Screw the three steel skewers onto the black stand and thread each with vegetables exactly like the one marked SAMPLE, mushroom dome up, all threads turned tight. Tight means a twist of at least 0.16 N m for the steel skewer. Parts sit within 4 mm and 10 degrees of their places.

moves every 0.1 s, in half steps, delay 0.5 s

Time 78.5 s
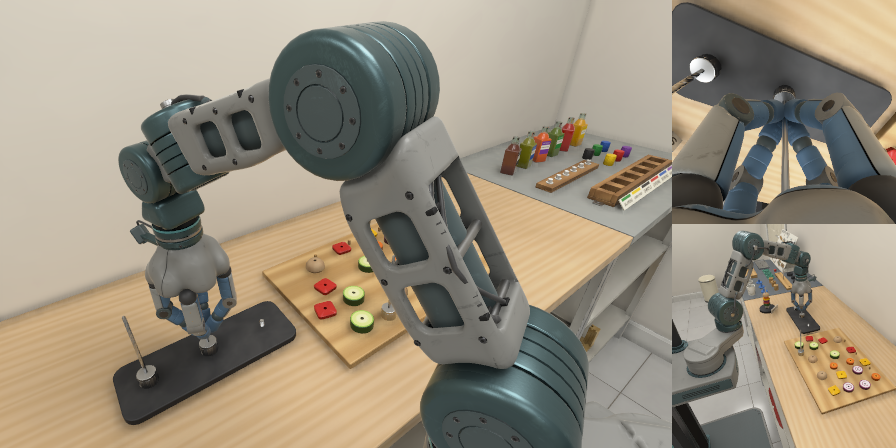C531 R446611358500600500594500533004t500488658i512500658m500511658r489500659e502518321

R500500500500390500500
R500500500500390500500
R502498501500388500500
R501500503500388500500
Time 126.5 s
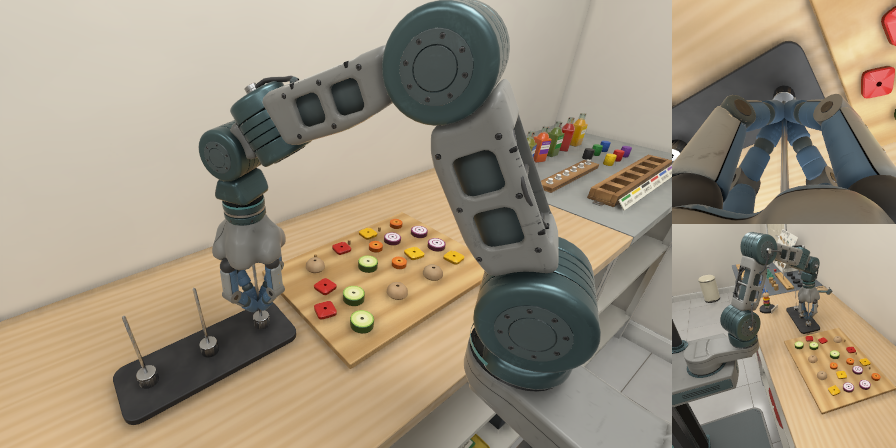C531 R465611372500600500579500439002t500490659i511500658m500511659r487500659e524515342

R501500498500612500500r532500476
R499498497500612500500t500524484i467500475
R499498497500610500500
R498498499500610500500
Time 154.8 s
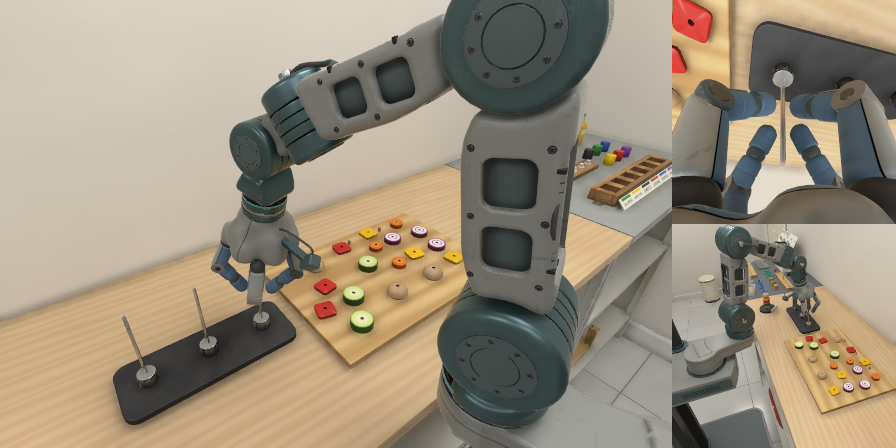C531 R466601371483597514402484491029t500475655i522500654m500523655r475500656e531508325

R545494500498526499500
R539498499500518500500
R533512502500512500500
R534526500500510500500
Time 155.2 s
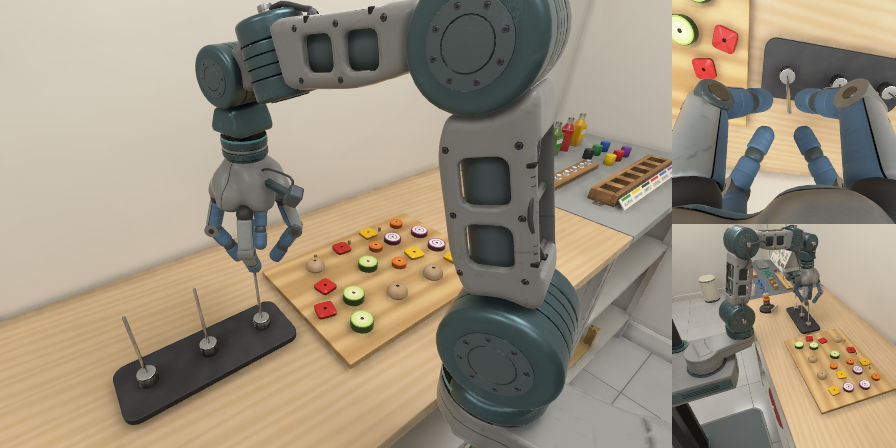C531 R469586372499600501400499502039t500471657i528500657m500529657r471500657e527509329

R538536501501518498500
R542542501501530498500
R549550499500536500500
R556556499500536500500
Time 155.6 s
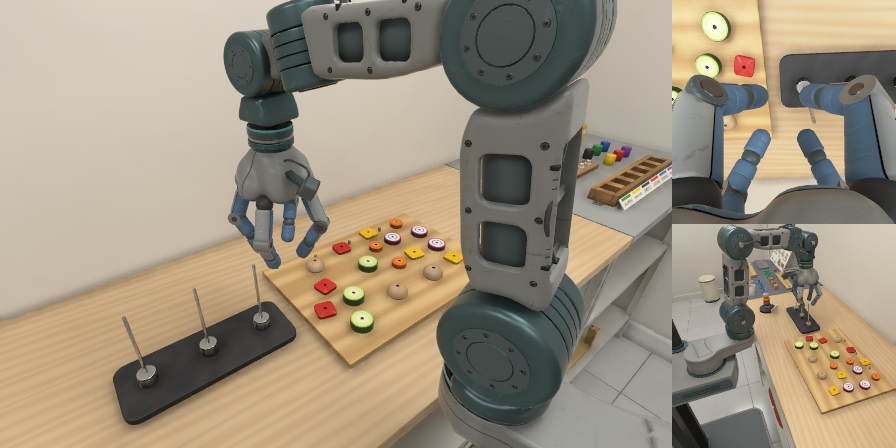C531 R478584372499600500402499520048t500466658i534500658m500533657r466500657e533508326

R562562499500536500500
R564564500500538500500
R562564499500536500500
R558558500500534500500
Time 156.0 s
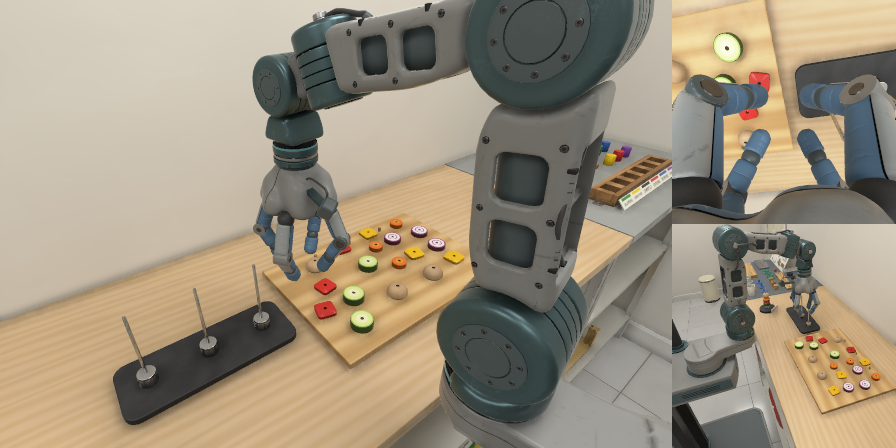C531 R486591372500600500406500534048t500466658i534500658m500534657r466500657e537507324

R545544500500526500500
R530528500500516500500
R515514499
hold
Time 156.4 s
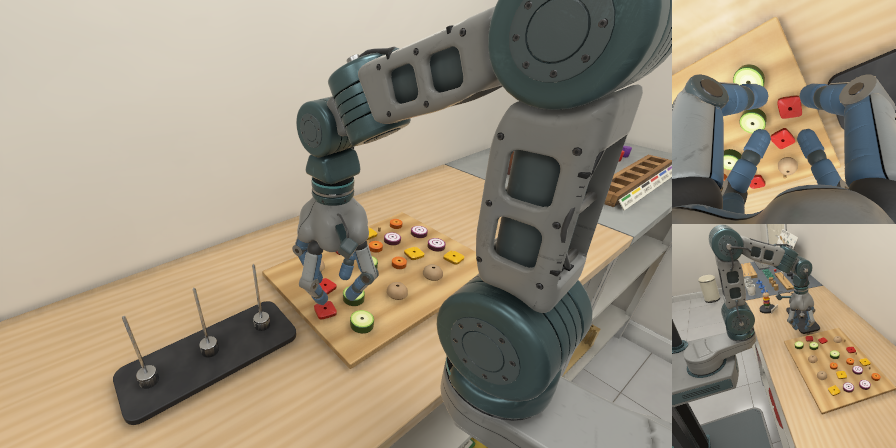C531 R499605372500600500419500559048t500466658i534500658m500534657r466500657e541507323

hold
hold
R500512500
R500524500
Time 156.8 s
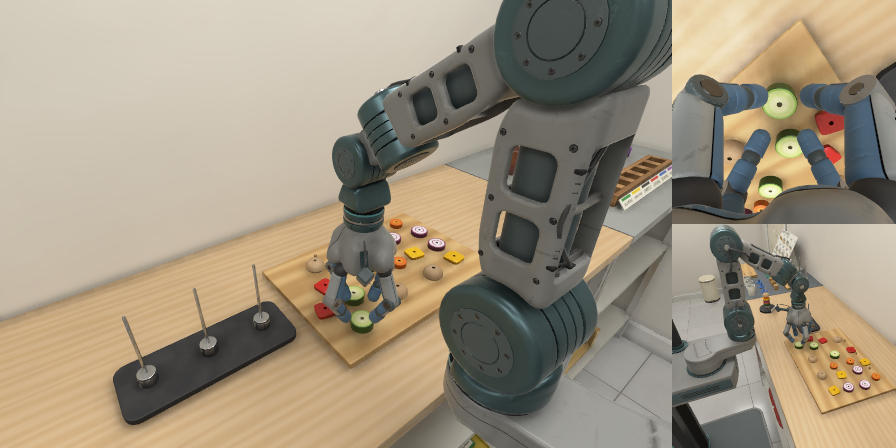C531 R509615372499600500432499574048t500466658i534500658m500534657r466500657e542507324

R500530500
R499528502
R500524500500502500500
R500518500
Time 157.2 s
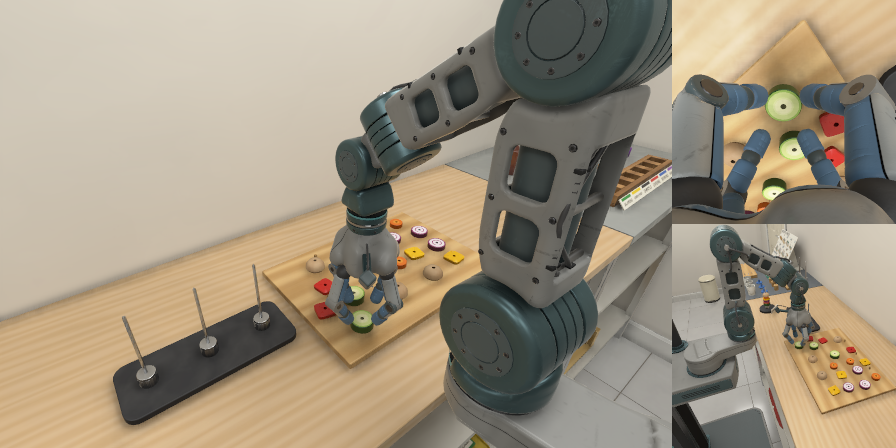C531 R509615372499600500433499574048t500466658i534500658m500534657r466500657e542507324

R500508500500500500500
R500504500
hold
hold
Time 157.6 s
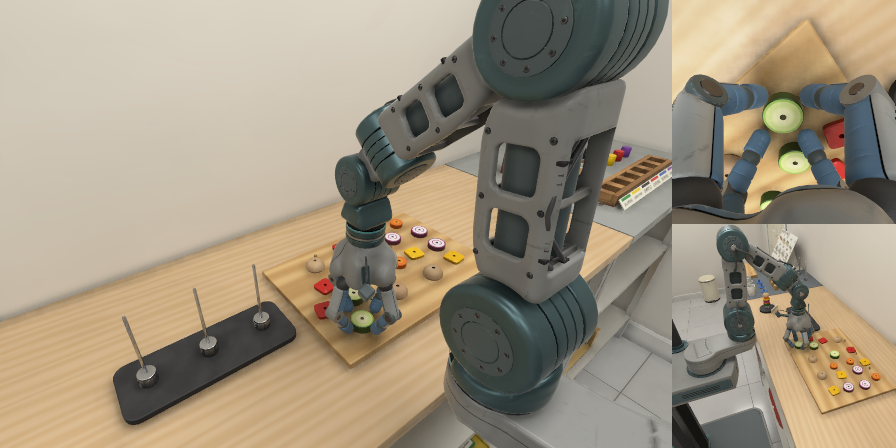C531 R509622372500600500433500574048t500466658i534500658m500534657r466500657e540507328

R500506500
R500508500
R500510500
Rt500499500i501500500
Rm500501501r499500501
hold
R500508500t500499501
R500502500
R500498500t500504501i495500501m500495501r505500501
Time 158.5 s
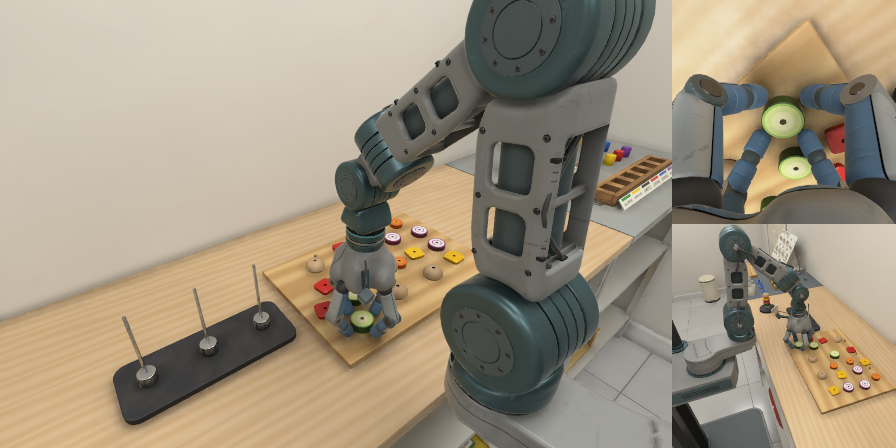C531 R509623372500600500433500574048t500466657i534500657m500534657r466500657e538507329

R500496500t500501499i498500499m500497499r503500499
Rt500507497i490500496m500489496r511500496
Rt500512496i483500494m500482493r518500493
Rt500503501i498500501m500497501r503500501
Rt500498501i500500501m500499500r501500500
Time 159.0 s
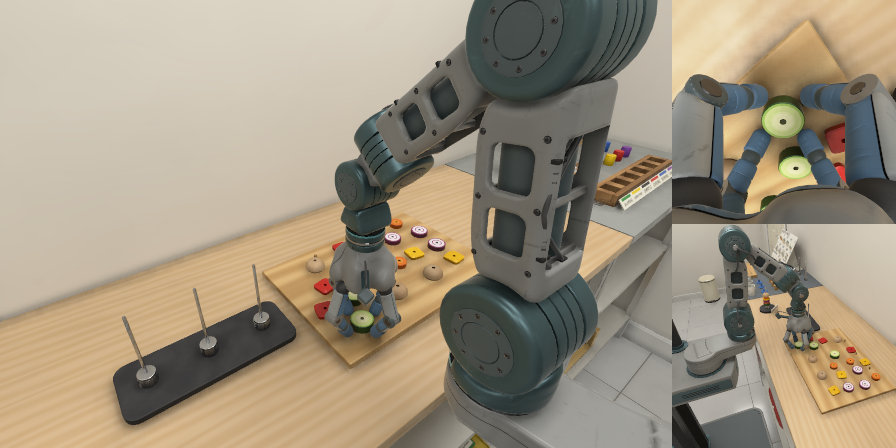C531 R509623372500600500433500574048t500466658i534500657m500533658r466500658e539507329

Rt500503498i492500497m500492497r508500497
Rt500508496i485500493m500485493r516500493
Rt500509496i484500493m500485493r515500493
R500492500
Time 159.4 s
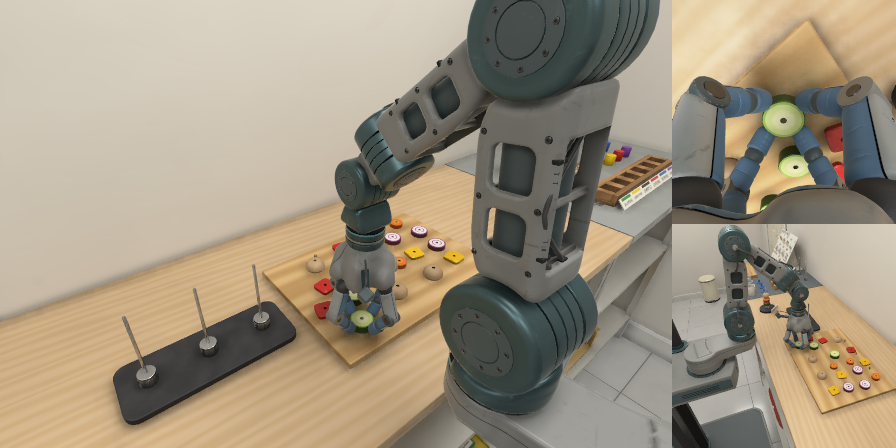C531 R509622372500600500433500574035t500472656i528500656m500526656r473500656e539507329

R500482500i486500494
R500470500
R500462500
R500464500
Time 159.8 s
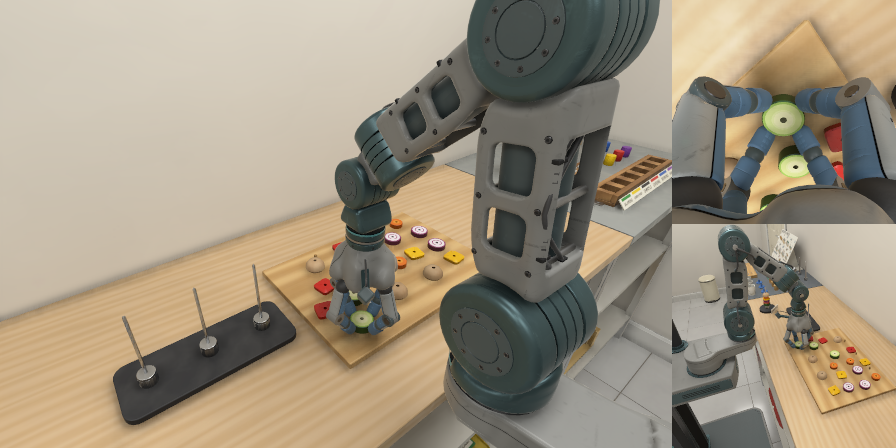C531 R509622372500600500433500574035t500472656i528500656m500526656r473500656e539507329

R500474500
R500488500
R500496500
hold
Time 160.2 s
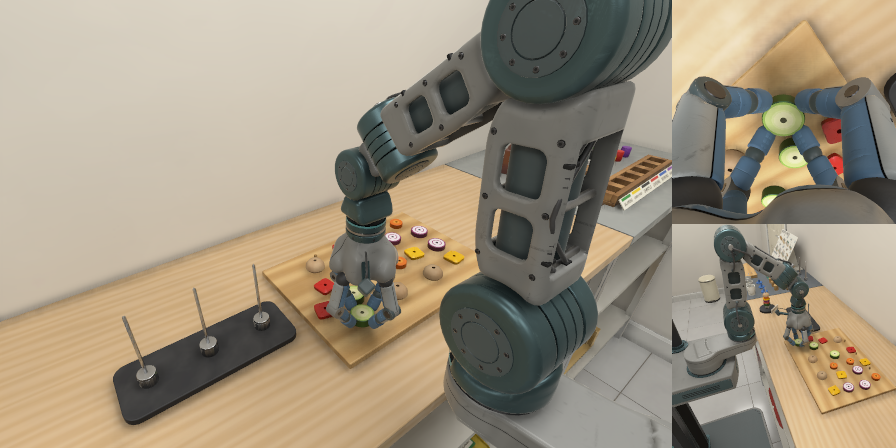C531 R509618372500600500433500574035t500472656i528500656m500526656r474500656e541507326

hold
R491492497
R477484494
R456468486500498500500
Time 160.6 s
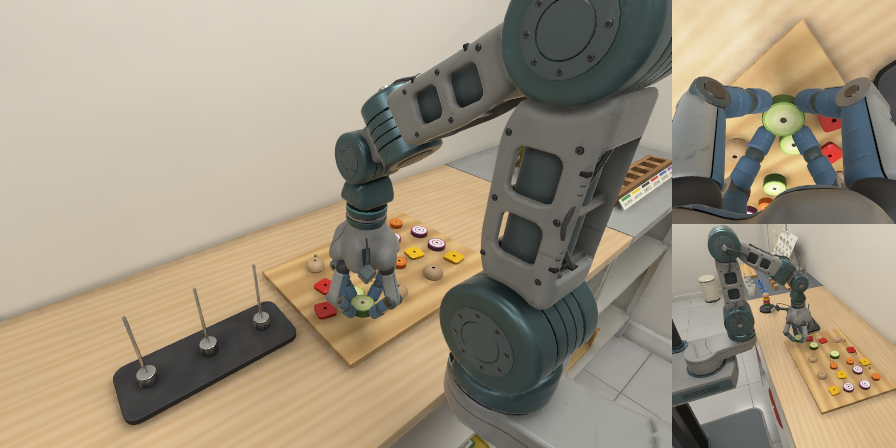C531 R509613372500600500433500574035t500472656i528500656m500526656r474500656e543507323

R439454480500496500500
R426446475500494500500
R420442473
R416442473500496500500
R417446471500496500500
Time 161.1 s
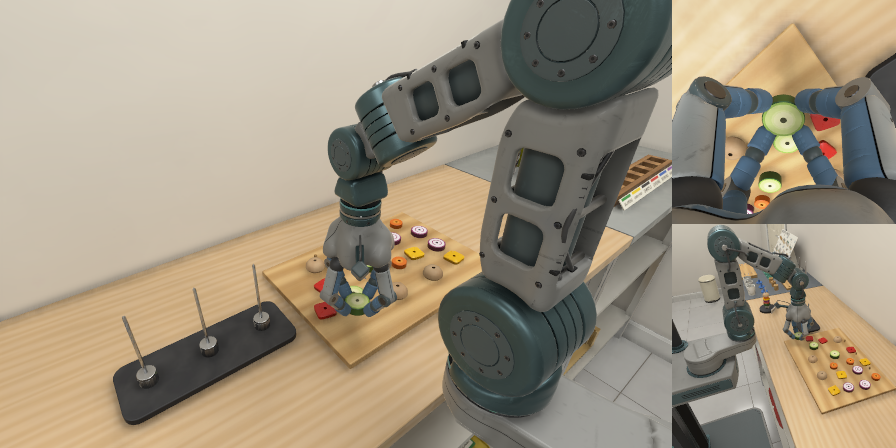C531 R506610370500600500433500574035t500472656i528500656m500526656r474500656e543507322

R413454470500494500500
R409462471
R405472469500494500500
R403482468499494502500
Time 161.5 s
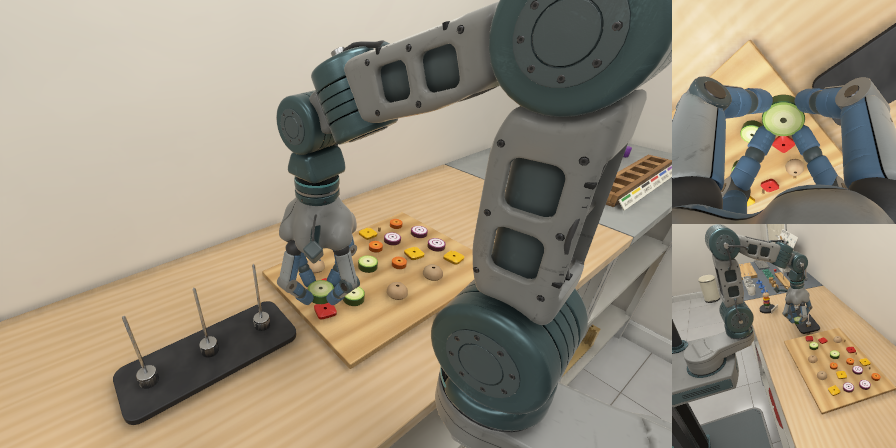C531 R490598365500600500430500572035t500472656i528500656m500526656r474500656e539507318

R401490468499494502500
R402496466499494502500
R400500465499494502500
R401502468499494502500
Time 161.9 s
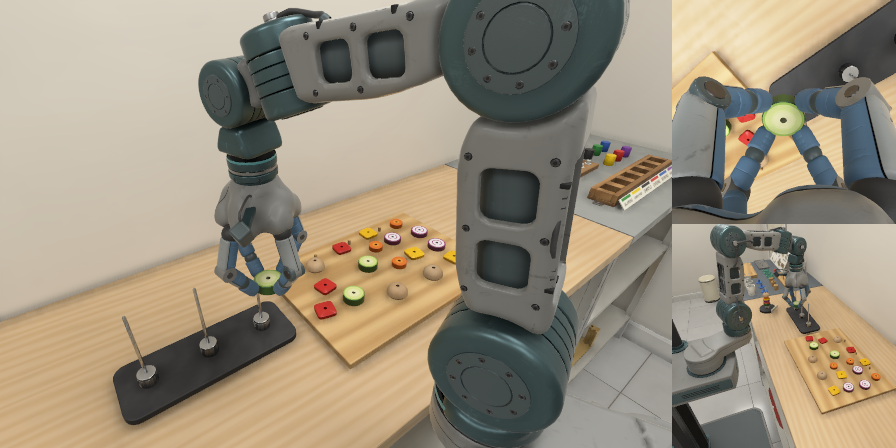C531 R471589359501600500428500570035t500472656i528500656m500526656r474500656e530507319

R407502470t500507497i485499493m501487494r514499494
R417502471501496503500
R439500480
R462500488
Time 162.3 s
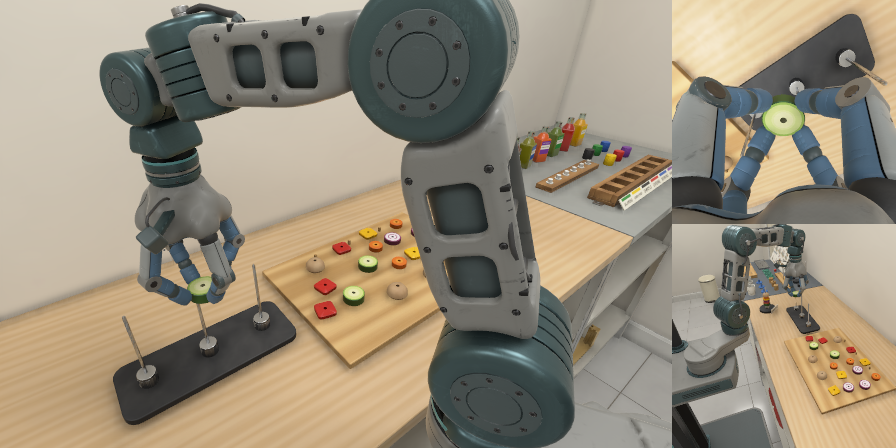C531 R449587351501600500425501566035t500472656i528500656m500526656r474500656e515511320

R482500496499498502500
R496500499500498500500
hold
hold
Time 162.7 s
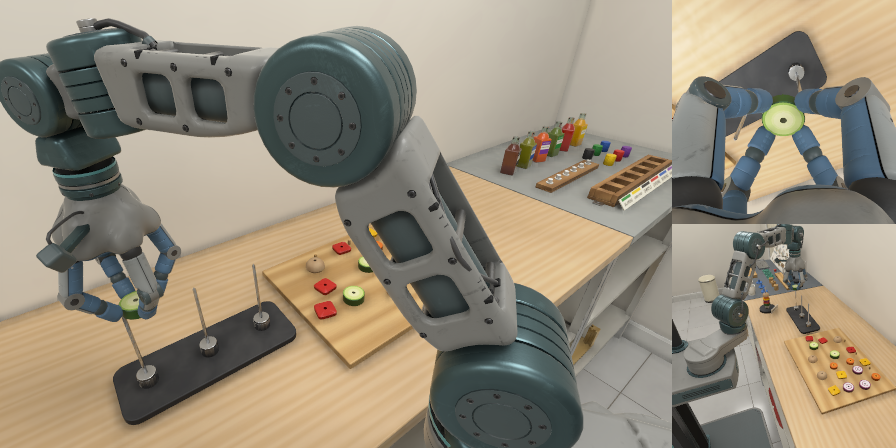C531 R430587345501600500423500564035t500472656i527500656m500526656r474500656e499519320

R499506502
R499514502
R501518503
R502522501
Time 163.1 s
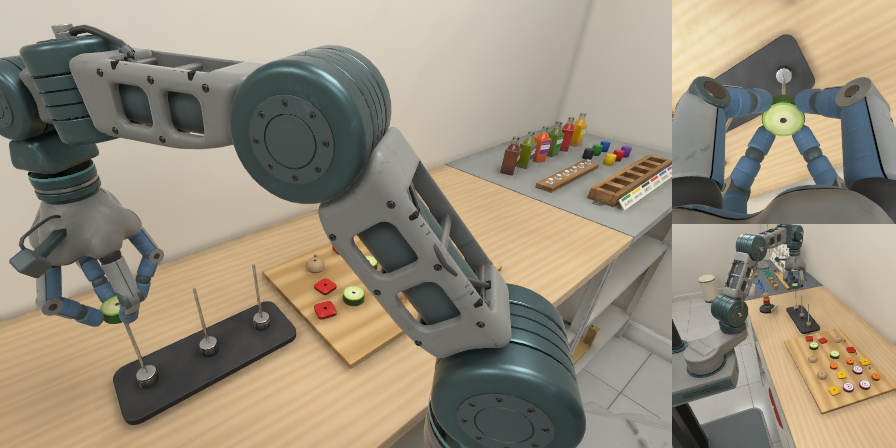C531 R427587344500600500422500563035t500472656i527500656m500526656r474500656e495522320

R500540500
R500558500
R500570500
R500574500
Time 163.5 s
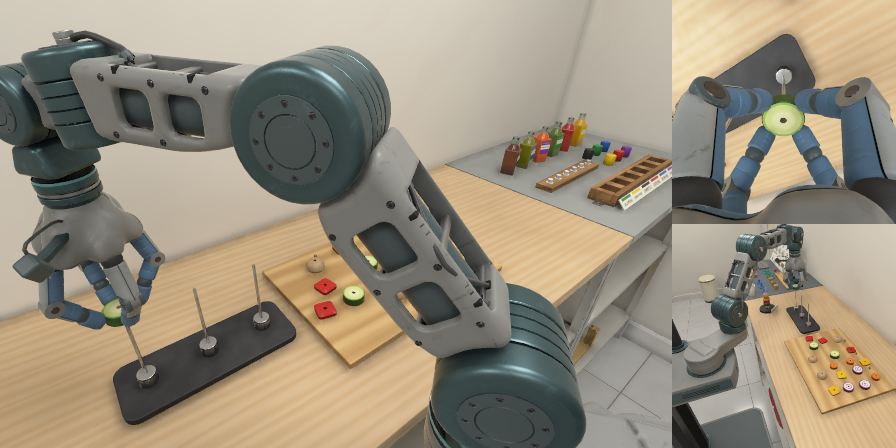C531 R427589344500600500422500563035t500472656i527500656m500526656r474500656e495522320

R500574500
R500568500
R502548501
R500528500t500505498i489499495m501490495r511499495
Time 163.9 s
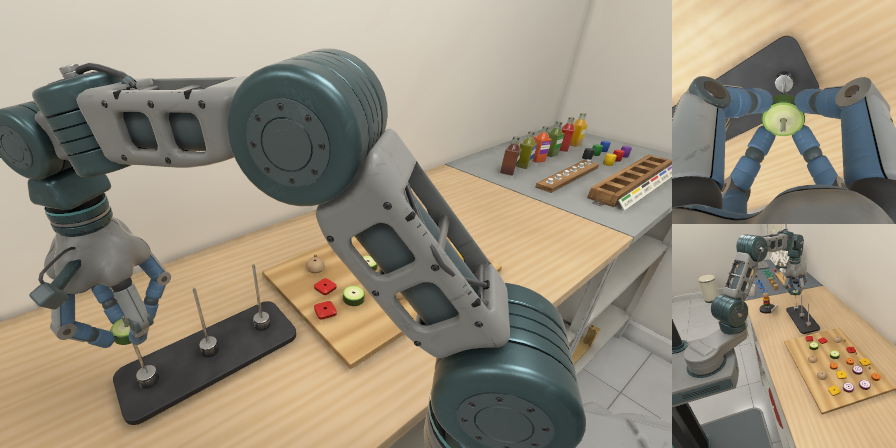C531 R427599344500600500422500563035t500472656i527500656m500526656r474500656e494522321

R500512500t500502500i496500499m500497499r504500499
R500504500t500499500i501500500m500501500r499500500
Rt500497500i503500500m500503500r497500500
hold
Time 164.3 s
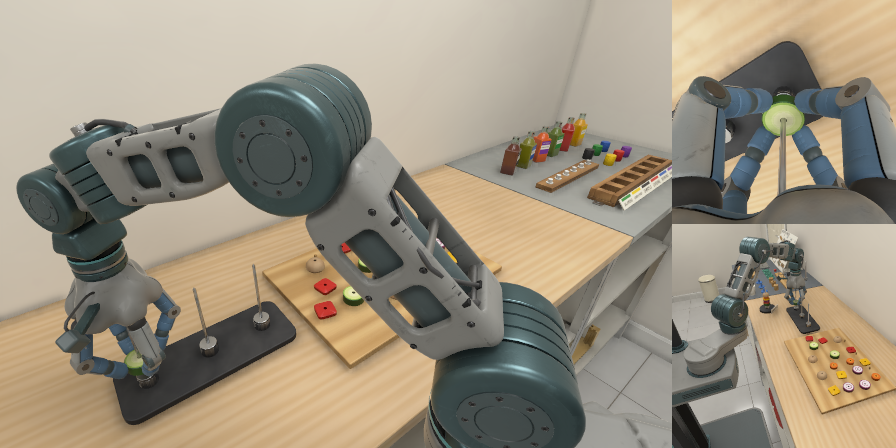C531 R427614344501600500422501563035t500472656i527500656m500526656r474500656e491525322

hold
Ri501500500m500502500r498500500
Rt500499501i502500501m500504501r496500501
Rt500498501i503500501m500505501r496500501
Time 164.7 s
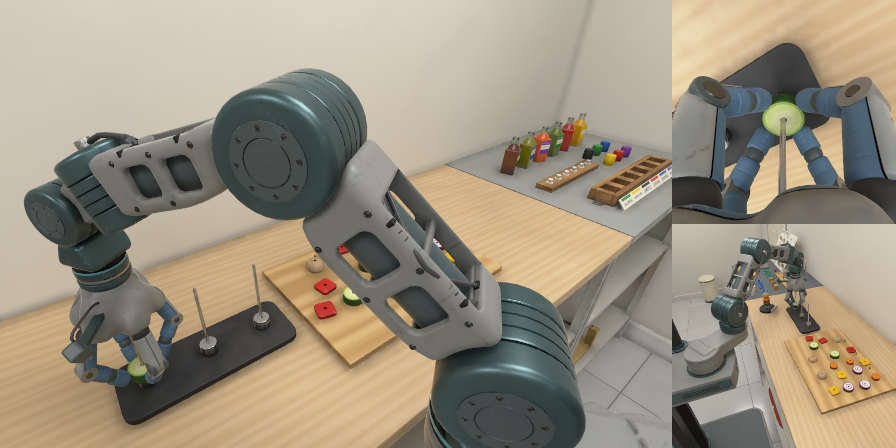C531 R427617344500600500422500563038t500470656i529500656m500527656r472500657e491526322

Rt500497501i503500501r496500501
Rt500498501i503500501m500503501
R500498500
R500486500
